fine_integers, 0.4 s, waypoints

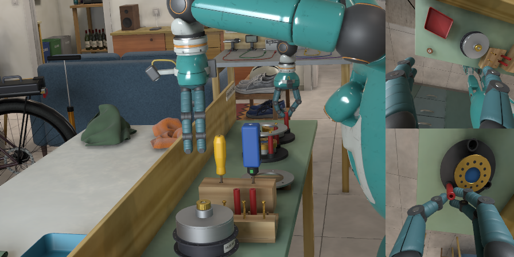R 247 -684 86, 4 2 -100, 99 11 4, 4, tips 0 -11 145, 12 14 147, -12 6 143. L 477 402 330, -1 0 -100, 0 -100 0, 126, tips 0 75 145, 12 -74 147, -12 -74 147. Base. Camera 385 1495 637, 9 -96 -26, -100 -7 -7
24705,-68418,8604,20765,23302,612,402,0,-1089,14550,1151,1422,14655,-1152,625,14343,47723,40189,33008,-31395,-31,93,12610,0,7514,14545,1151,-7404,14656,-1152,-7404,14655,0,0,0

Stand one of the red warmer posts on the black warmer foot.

24697,-68414,8711,20766,23305,615,872,0,-1386,14542,1151,1756,14667,-1151,928,14343,47717,40188,33047,-31393,-30,92,12610,0,7514,14545,1151,-7404,14656,-1152,-7404,14655,1,-2,0
